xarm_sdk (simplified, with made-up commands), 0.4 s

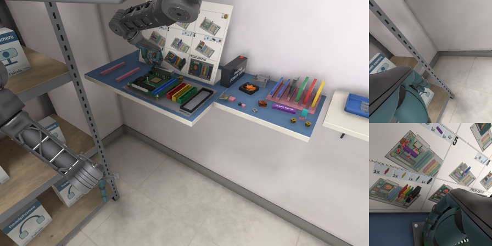R 532 16 917, 0 0 -100, 47 -88 0, 0, tips 16 43 122, 23 50 123, 8 60 125, -10 42 57. L 77 112 632, -1 0 -100, -88 -48 1, 96, tips 15 12 123, 21 -106 124, 4 -106 125, -13 -107 122. Camera -372 -267 1364, 76 11 -64, 15 -99 0
right.set_servo_cartesian([531.9, 15.9, 917.1, -179.9, -0.1, 28.0])
right.set_gripper_position(0)
right.move_thumb(16.1, 42.7, 121.6)
right.move_index(22.8, 50.2, 122.8)
right.move_middle(7.9, 60.2, 124.5)
right.move_ring(-9.8, 41.7, 57.0)
left.set_servo_cartesian([77.1, 112.4, 632.0, 179.7, 0.3, -61.4])
left.set_gripper_position(850)
left.move_thumb(15.0, 12.0, 123.1)
left.move_index(21.1, -105.7, 124.2)
left.move_middle(4.0, -106.2, 125.3)
left.move_ring(-12.6, -106.9, 121.5)

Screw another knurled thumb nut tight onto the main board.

right.set_servo_cartesian([529.1, 13.5, 912.2, -180.1, 0.0, 35.2])
right.move_thumb(17.4, 54.7, 116.7)
right.move_index(22.2, 49.2, 121.8)
right.move_middle(5.3, 51.0, 120.5)
right.move_ring(-9.8, 41.9, 58.4)
left.set_servo_cartesian([74.8, 111.4, 631.9, 179.6, 0.3, -61.4])
